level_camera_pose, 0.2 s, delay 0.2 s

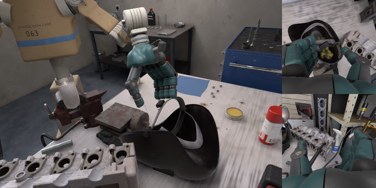R -756 318 509, 62 14 -78, -77 -7 -63, 156, tips 0 -96 181, 43 93 184, 14 93 184, -14 93 184, -43 93 184. L 10 345 536, 15 87 -46, -80 -17 -58, 87, tips 0 58 180, 43 -55 184, 14 -55 184, -14 -55 184, -43 -55 184. Camera 673, -5 53 85, 100 9 0
R311579377562514422423493437156t500500500i500500500m500500500r500500500l500500500 L503586384515587454420483442087t500500500i500500500m500500500r500500500l500500500

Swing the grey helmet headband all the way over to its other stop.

R311580377 L505589380515587454420483442087t500501500
